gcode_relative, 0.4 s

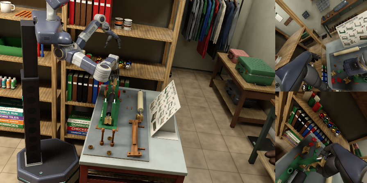R 476 -83 203, 13 -7 -99, 32 95 -2, 25, tips 15 27 124, 21 67 125, 4 67 125, -12 65 122, -27 65 109. L 484 15 435, 0 0 -100, -100 0 0, 96, tips 15 12 123, 21 -106 124, 4 -106 125, -13 -107 122, -28 -104 102. Base. Camera -187 -1861 1114, 40 79 -46, 91 -38 14

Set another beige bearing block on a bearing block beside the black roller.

T1 G91 G1 X-1.4 Y-0.2 Z-19.9 A-6.0 B-17.2 C1.3 S10.0
T2 G91 G1 X-0.3 Y0.2 Z0.1
